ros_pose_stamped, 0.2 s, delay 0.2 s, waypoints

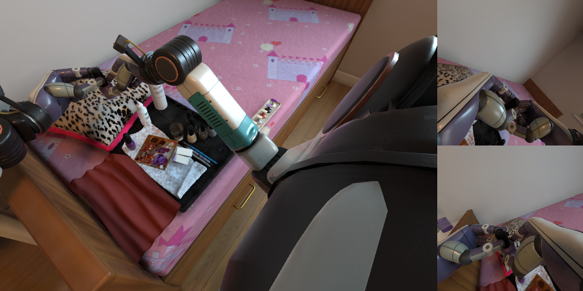R 574 -218 291, 44 67 -60, 83 -55 0, 2, tips 11 36 119, 16 74 123, 7 32 70, -8 28 65, -17 31 57. L 580 -210 327, -33 -94 -11, -94 33 0, 13, tips 12 -36 120, 22 -63 123, 6 -65 124, -8 -29 64, -17 -31 56. Camera 118 -58 615, 36 -47 -81, -79 -61 0
right_pose: {position: {x: 0.5738, y: -0.2182, z: 0.2915}, orientation: {x: -0.787, y: -0.423, z: -0.395, w: 0.212}}
right_gripper: {position: 0.0017}
right_thumb: {thumb_x: 0.0110, thumb_y: 0.0364, thumb_z: 0.1189}
right_index: {index_x: 0.0161, index_y: 0.0739, index_z: 0.1231}
right_middle: {middle_x: 0.0067, middle_y: 0.0323, middle_z: 0.0700}
right_ring: {ring_x: -0.0078, ring_y: 0.0278, ring_z: 0.0655}
right_little: {little_x: -0.0169, little_y: 0.0312, little_z: 0.0567}
left_pose: {position: {x: 0.5804, y: -0.2101, z: 0.3272}, orientation: {x: 0.432, y: -0.608, z: 0.385, w: 0.544}}
left_gripper: {position: 0.0135}
left_thumb: {thumb_x: 0.0122, thumb_y: -0.0357, thumb_z: 0.1202}
left_index: {index_x: 0.0225, index_y: -0.0631, index_z: 0.1229}
left_middle: {middle_x: 0.0057, middle_y: -0.0653, middle_z: 0.1240}
left_ring: {ring_x: -0.0078, ring_y: -0.0290, ring_z: 0.0639}
left_little: {little_x: -0.0168, little_y: -0.0314, little_z: 0.0561}

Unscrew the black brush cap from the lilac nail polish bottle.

right_pose: {position: {x: 0.5713, y: -0.2188, z: 0.2920}, orientation: {x: -0.793, y: -0.412, z: -0.398, w: 0.207}}
right_gripper: {position: 0.0000}
right_thumb: {thumb_x: 0.0241, thumb_y: 0.0716, thumb_z: 0.0967}
right_index: {index_x: 0.0256, index_y: 0.0179, index_z: 0.0955}
right_middle: {middle_x: 0.0066, middle_y: 0.0321, middle_z: 0.0703}
right_ring: {ring_x: -0.0078, ring_y: 0.0288, ring_z: 0.0638}
right_little: {little_x: -0.0165, little_y: 0.0309, little_z: 0.0579}
left_pose: {position: {x: 0.5788, y: -0.2112, z: 0.3277}, orientation: {x: 0.439, y: -0.604, z: 0.391, w: 0.537}}
left_gripper: {position: 0.0001}
left_thumb: {thumb_x: 0.0198, thumb_y: -0.0747, thumb_z: 0.0953}
left_index: {index_x: 0.0197, index_y: -0.0349, index_z: 0.1117}
left_middle: {middle_x: 0.0046, middle_y: -0.0361, middle_z: 0.1068}
left_ring: {ring_x: -0.0080, ring_y: -0.0293, ring_z: 0.0623}
left_little: {little_x: -0.0162, little_y: -0.0314, little_z: 0.0569}
